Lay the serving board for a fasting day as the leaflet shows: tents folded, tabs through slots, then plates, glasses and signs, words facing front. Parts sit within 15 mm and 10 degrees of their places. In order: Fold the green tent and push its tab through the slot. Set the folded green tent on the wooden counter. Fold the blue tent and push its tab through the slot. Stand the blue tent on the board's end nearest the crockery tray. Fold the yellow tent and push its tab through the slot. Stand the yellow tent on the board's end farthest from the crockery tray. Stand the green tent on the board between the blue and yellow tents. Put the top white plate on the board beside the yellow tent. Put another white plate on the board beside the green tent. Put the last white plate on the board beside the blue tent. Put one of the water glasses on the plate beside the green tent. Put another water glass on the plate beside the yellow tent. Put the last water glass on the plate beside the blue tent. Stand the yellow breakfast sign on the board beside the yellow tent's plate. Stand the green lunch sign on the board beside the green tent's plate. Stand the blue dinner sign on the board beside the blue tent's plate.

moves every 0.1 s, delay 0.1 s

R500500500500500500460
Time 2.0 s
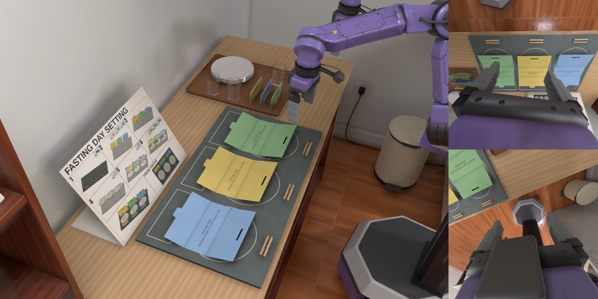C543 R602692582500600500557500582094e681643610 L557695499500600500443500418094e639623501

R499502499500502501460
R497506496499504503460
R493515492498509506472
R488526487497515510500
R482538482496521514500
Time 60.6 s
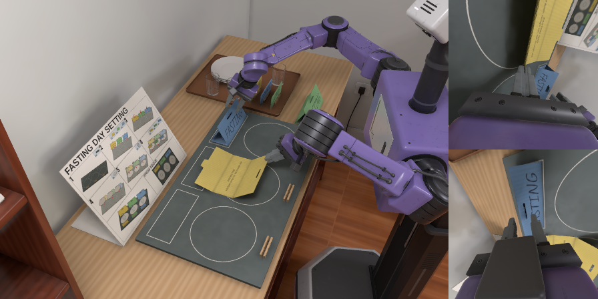C543 R509742564467593515585536462032e599685599 L538755511434569529437428527001e554660436

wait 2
R501500496497501498508 L501496499
R501499490493503497500 L503490499
R503499479486506494500 L505479497499500499500
R505498468480510491500 L507469495
R507498456473513487500 L506458490498500497500e507472474
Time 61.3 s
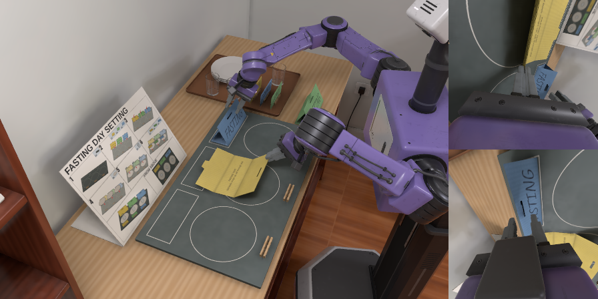C543 R509742561470595510585531458032e598685598 L538753510434569529437428527000e555658435

R508497448467515485500 L503451484497499493500e507470462
R509496442464517484500 L496448475496499489500e506471447
R508495440462518483500 L490447468495498485500e507475438
R508494439462518483500 L484447462494497482500e507482434
R507493440462518483500 L481447459493497479500e508490435
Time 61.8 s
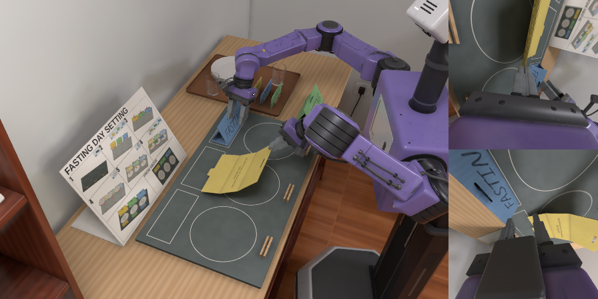C543 R512741541486595473576493436040e593689596 L538735503440576525430435530000e557647420

R507491440461518483500 L480447457492497478500e508496441
R506490442461518483500 L479447456492497477500e509499450
R506489442461518483500 L479446455492497477500e509500460
R505489443461518483500 L479446456492497477500e509499470
R505489443461518483500 L480445455492497477500e509497480
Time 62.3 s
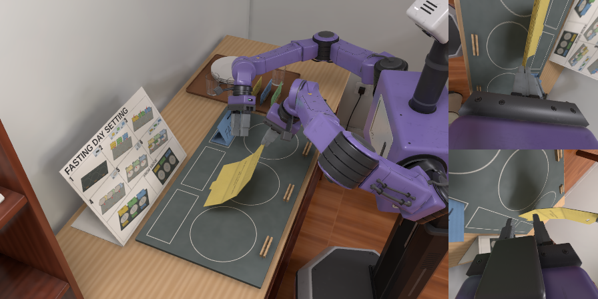C543 R514738518493572430553443437040e592698594 L530714487464592514413461531000e560645397

R504488444461518483500 L480446456492497477500e508495490
R503488445461518483500 L481449459493497479500e507493497
R503488447462518483500 L483455464494497482500e505493503
R502489452464517484500 L488466473495498486500
R502490459469515486500 L492477481496499491500
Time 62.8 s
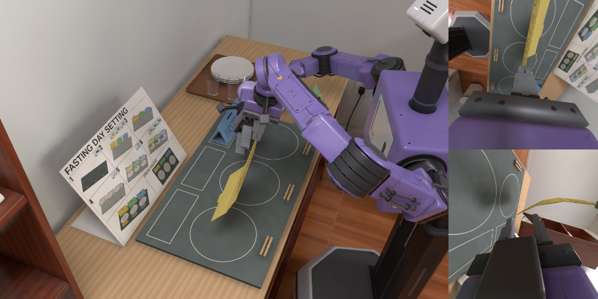C543 R515733496485530406524408467040e594712592 L522694470491600504405491530000e563643392

R501492470476512490500 L495487489497499495500
R500495480484509493500 L497493494
R500497489490505496500
hold
R500499497
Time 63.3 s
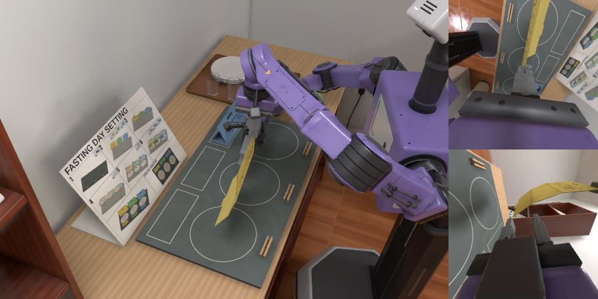C543 R515730484473503404508400495040e597725587 L520687465500600500404500529000e564642394

L500500500500500499500
hold
hold
hold
R500501497498500494500
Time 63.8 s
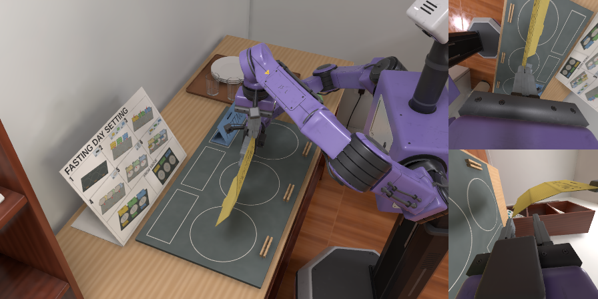C543 R515730483472500404507400498040e597726586 L520687465501600500404501529000e564642394

R499501494495500486500
R498502489491500472500
R496502485487500460500
R495503481485499450500e488502489
R494503479483499446500e488507485
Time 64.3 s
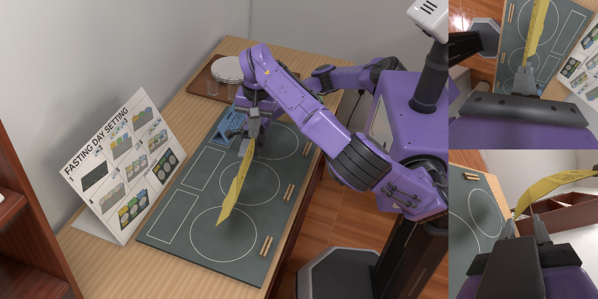C543 R514731480472499404483402506040e595726585 L520687465501600500404501529000e564642394

R494503477484499449500e488509483
R494503477486499456500e489510483
R493502477490500467500e489508483
R494501478493500477500
R495500482496500486500
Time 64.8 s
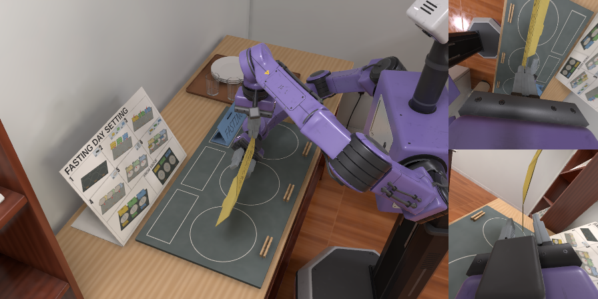C543 R512732471472496404428435524040e591729579 L520687465501600500404501529000e564642394

R497500487497500492500
R498500492499500495500
R499500496499500498460
R499499499500500499500
R500500500
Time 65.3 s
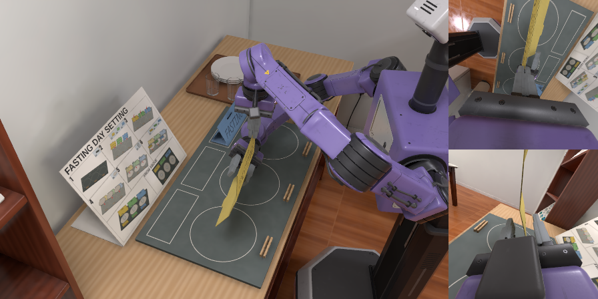C543 R510732466471496404420447527040e588729575 L520687465501600500404501529000e564642394

hold
hold
hold
R498499500501500504500
R496498501502500508500
R492495502505501517500
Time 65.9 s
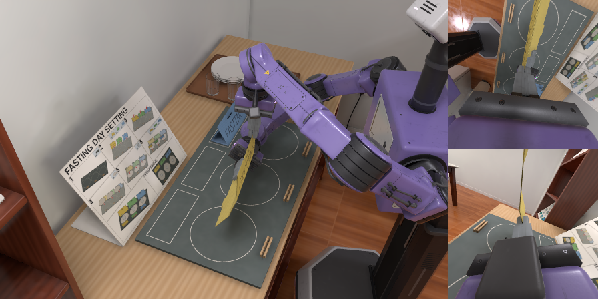C543 R510732466471496404420447526000e588729575 L520687465501600500404501529000e564642394

R488492504507501525500
R484487505510502536500
R482483506513502545500
R482479506514502552500
R482476506515503555500
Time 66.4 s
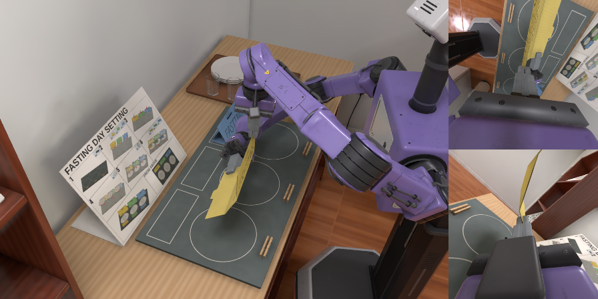C543 R504727468471496404451415518000e586730573 L520687465501600500404501529000e564641394

R485474505515503557500
R488472505516503557500
R492472504516503557500
R495471503516502557500
R499471501515502557500
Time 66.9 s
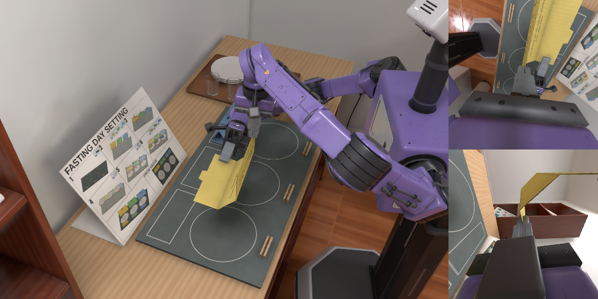C543 R499717470471496404525403496000e583729571 L520687465501600500404501529000e564641394

R501472501515502557500
R505474500515502557500
R507475499515502558500
R510477498515502558500e501499503
R512479498515502558500e502500503
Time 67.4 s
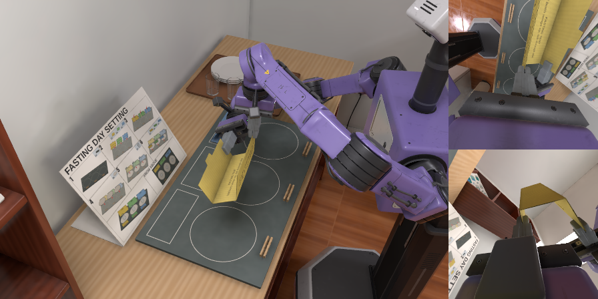C543 R500708470471497404581445478000e582729570 L520687465501600500404501529000e564641394

R514482497515502557500e502498505
R515485497515502557500e503497507
R516488497515502556500e504499506
R515491497514502555500e505502504
R514494497513501549500e505505501
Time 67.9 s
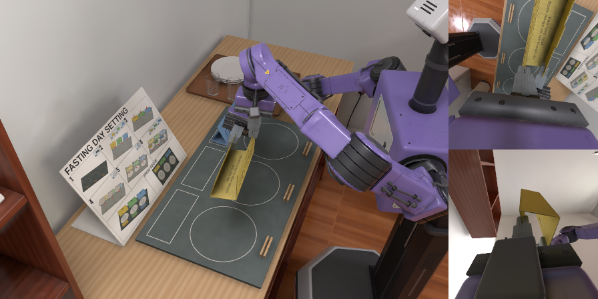C543 R506700469471497404591531471000e583727572 L520687465501600500404501529000e564641394

R511496497511501541500
R509497498508500530500
R506498499505500520500
R504499499502500511500
R502500500501500506500e500499502
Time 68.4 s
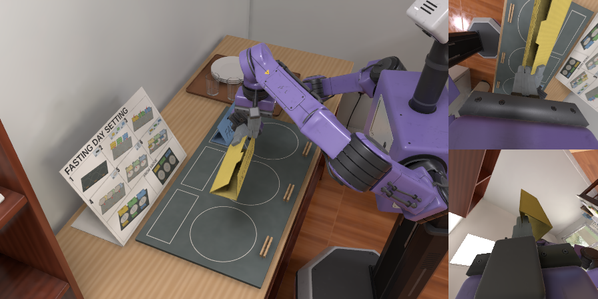C543 R509699468471497404565573478000e584728573 L520687465501600500404501529000e564642394

hold
Re499494504
hold
hold
hold
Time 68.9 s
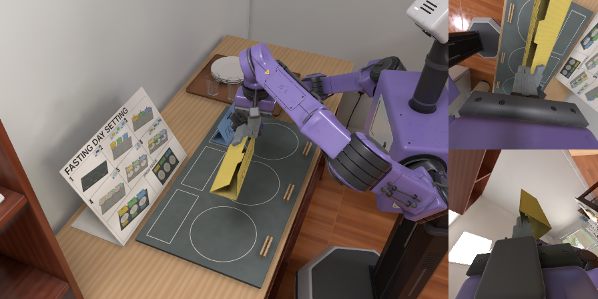C543 R509699468471497405562575478000e584727574 L520687465500600500404500529000e564641394

hold
R501499500
R501497500500499502500
R502495500500499504500
R503493500501500505500
R504492500501500507500
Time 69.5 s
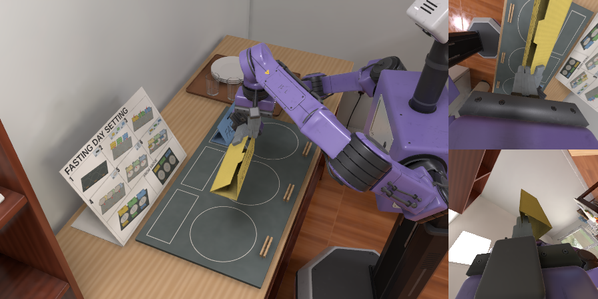C543 R510699468471497404562576478000e584726574 L520687465500600500404501529000e564641394

R505492500501500508500
R505492499502500508500
R506491499502500509500
R506491499502500509500
R507492499502499508500
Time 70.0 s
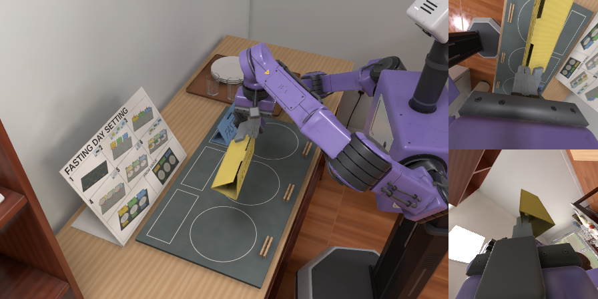C543 R511695467470497405553583481000e584725575 L520687465501600500404501529000e564641394

R506494499501499507500
R504496500
R503497500500500503500
R502498500
hold
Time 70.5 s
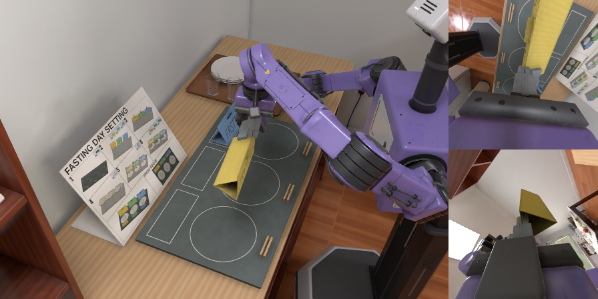C543 R513694467471496404547587482000e584725576 L520687465500600500404501529000e564641394

hold
hold
L499500499500500500520
hold
hold
L500500500
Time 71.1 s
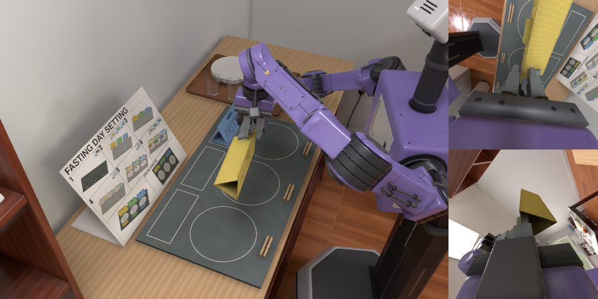C543 R513693467471496404546587482000e584725576 L520687465501600500404501529020e564641394

R500500500500499499500 L500498500500500499500
R500501500499499497500 L500494501499500497500
R501502500498499493500 L499489499498500496500
R502503499497500488500 L497484497498500495500
R503504499495500484500 L495485491499500499500
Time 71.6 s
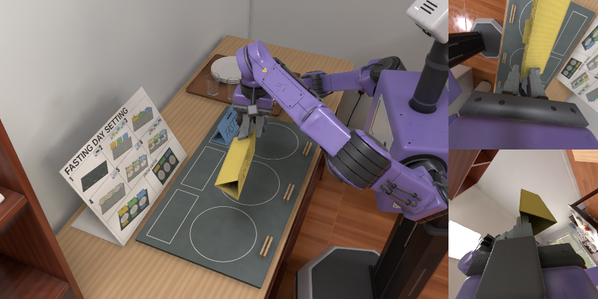C543 R513694467472496404550585482000e584725576 L520685465504600499404504529020e564641396

R504504499494500481500 L494489484500500505500
R504505498494499478500 L494495477502500511514
R505504498494499477500 L494498472503500516500e511506461
R505504498494499478500 L494499470503501519500
R505504498494499480500 L494499470504501521500
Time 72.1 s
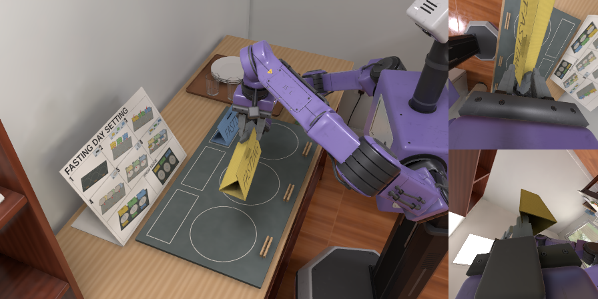C543 R514695466471496404569569476000e585725577 L517682459496600500404496529034e566640390

R504503499495499483500 L495500473504501520500
R503502499496499486500 L495502479503501517500
R502501499497500491500 L495507486502501512500
L495511493
L495513497
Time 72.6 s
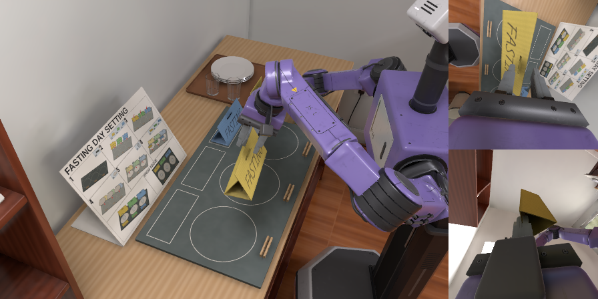C543 R516696466471496404583549473000e585724578 L515683448470595505409470529034e572645374

L496511500500500501500
L497508500
hold
hold
hold
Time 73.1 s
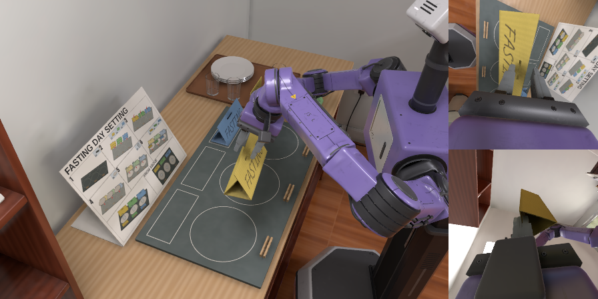C543 R516697466471496404583548472000e586725578 L513687448469595505410469529034e571647373

L500500500500500500478
hold
hold
L500499500500500500497
hold
hold
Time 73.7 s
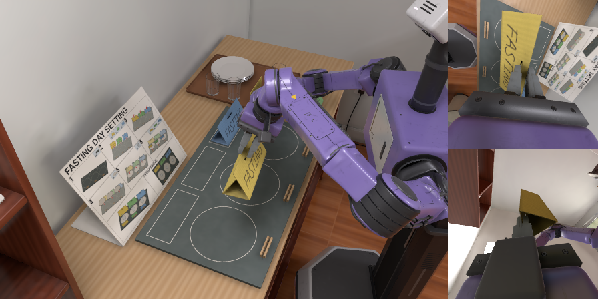C543 R516696466470495405583548471000e586725578 L514687448469595505410469529014e571647373

L499500500
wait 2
R502500500501499500514
hold
R501500500
R500500500500499500500
R500500500
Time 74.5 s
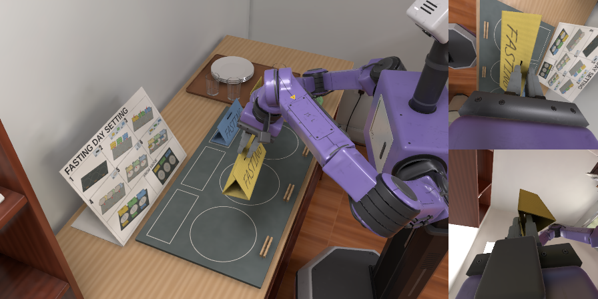C543 R516697466471496405583548472014e586724578 L513687448469595505410469529014e571647373

R502500505
R504500511
R507500522e515499516
R509501531e520499519
R509501531e521497520 L497503501
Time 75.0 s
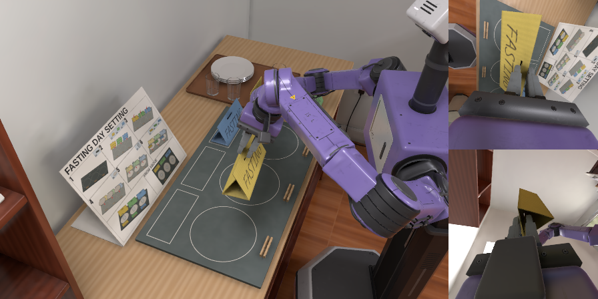C543 R517697469471496404584548473014e588725580 L513687448469595505410469529014e571647373

R507501525e517497516 L492508502
R504501514e510497510 L483518504501501501500
R502500506 L474528506
L464538508501502501500e477521509
L457545510501503501500
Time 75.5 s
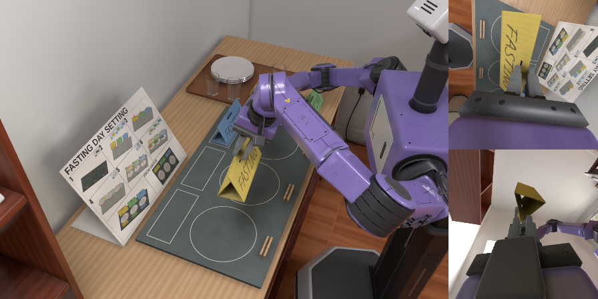C543 R520697478471496404584548473014e594723586 L509691449469595506410468530014e569649374

L453550511501503501500
L451552511502503501500
L450553511502503501500
R500500500 L450553512502503502500e473531523
L450553512502504502500e474533525
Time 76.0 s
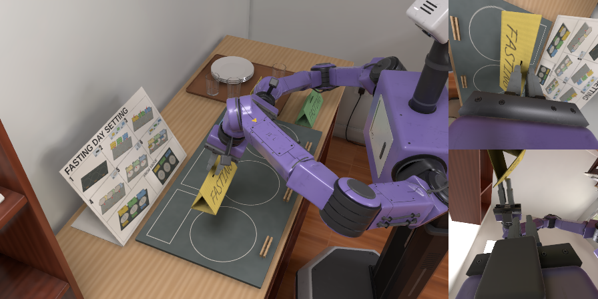C543 R520697478471496404584548473014e594723586 L491710454469595509411468532014e558658381

L450553512e476535527
L450553511502503502500e477536531
L451552511502503502500e479538534
L455551510501503502500
L461548509501503502500
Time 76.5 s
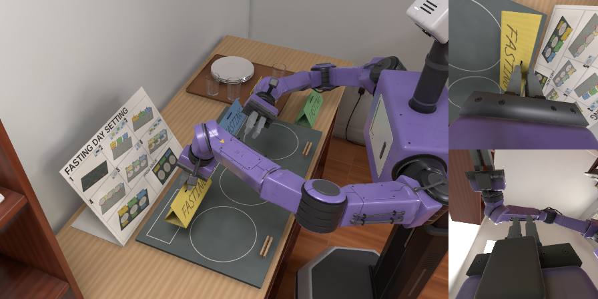C543 R520697478471496404584548473014e594723586 L472731459468594512413466535014e548672393

L471543507
L480537505
L489528503501501501500
L495520501
L498512501
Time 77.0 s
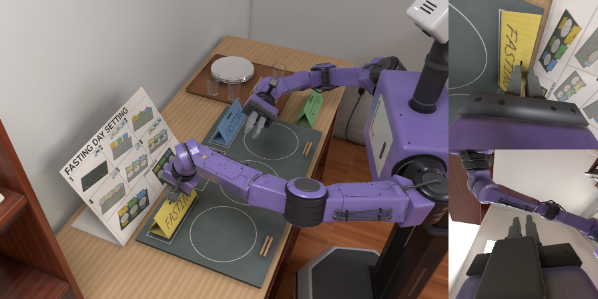C543 R520697478471496404584548473014e594723586 L460748461468594514414465538014e544683404

L499507500
L500503500
L500501500500500500518
hold
hold
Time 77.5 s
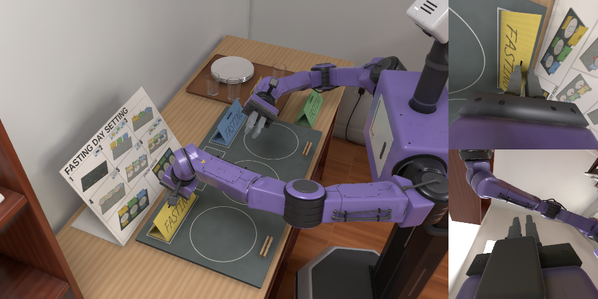C543 R520697478471496404584548473014e594723586 L460751462468593515414465538016e544685405

L500500500
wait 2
L501497499
L502493499
L505485498
L507478497
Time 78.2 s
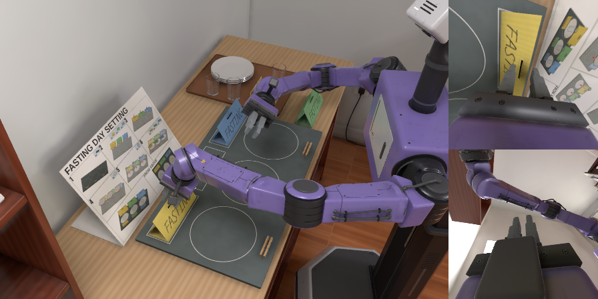C543 R520697478471496404584548473014e594723586 L460750461468594514414465538032e544684404

L508472497e503486488
L507470497e504487488
L506475498500500500500
L504480499
L502489499
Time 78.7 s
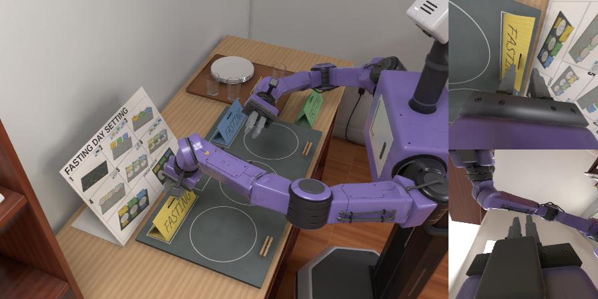C543 R520697478471496404584548473014e594723586 L462741460467593515415464538032e545679400

hold
hold
hold
hold
B500500495
B500500481
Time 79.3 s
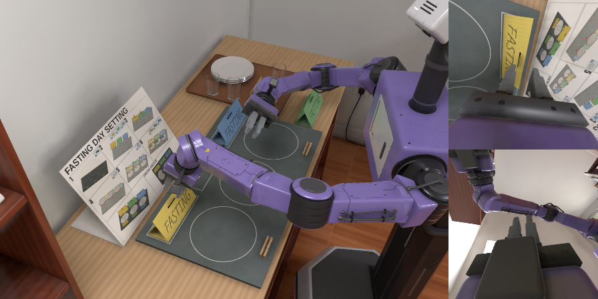C543 R520697478471496404584548473014e594723586 L463738460467593514415464538032e546678399

R500500501 L500500501 B500500462
L501500503 B500500446
R501500504 L501499504 B500500439
B500500440
B500500449
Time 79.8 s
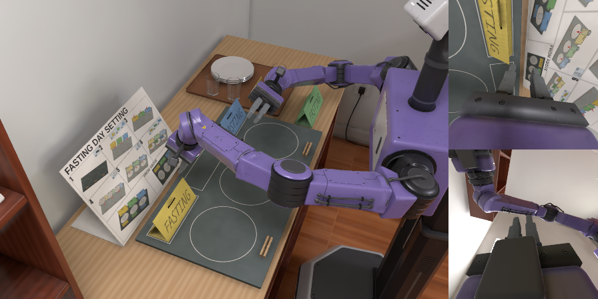C543 R522697498456496410578548460014e610723591 L464738490470593519422464551032e537678413

B500500466
L499500498 B500500486
R499500497 L499501497
L499501497
hold
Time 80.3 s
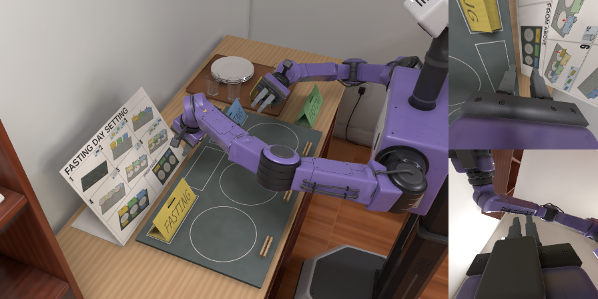C543 R525697507449496414575548453014e623723594 L466738504472593522426464557032e531678425

hold
hold
hold
hold
R503503504502501499522e505492507 L502500494
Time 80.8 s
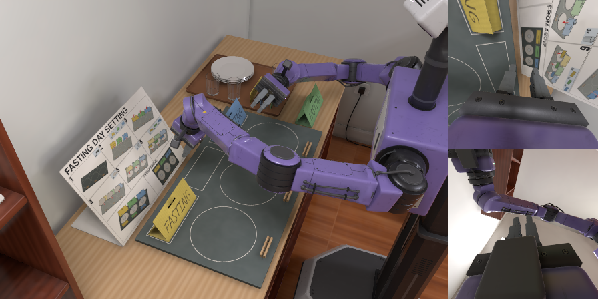C543 R525697507449496414575548453014e623723594 L466738503472593522426464557032e531678424

R508506511504502498500e512484513 L505499488499499499500
R517513523508503495500e526474522 L510499475498497498500
R525519534512505493500e541466527 L514498462497495496500
R533526544516507490500e553453529 L520497448496493495500
R538530552519508488500e562447526 L523496439495492494500
